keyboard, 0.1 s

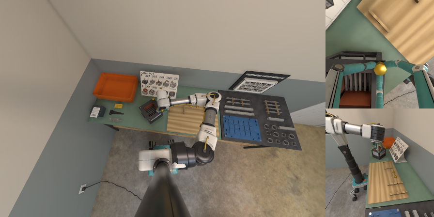R -9 1025 410, 0 100 0, 15 0 -99, 22, tips 0 -16 198, 15 9 199, -16 8 199. Base. Camera 1975, 0 92 39, 100 0 0

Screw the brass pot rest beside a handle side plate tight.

> a1 e12 z13
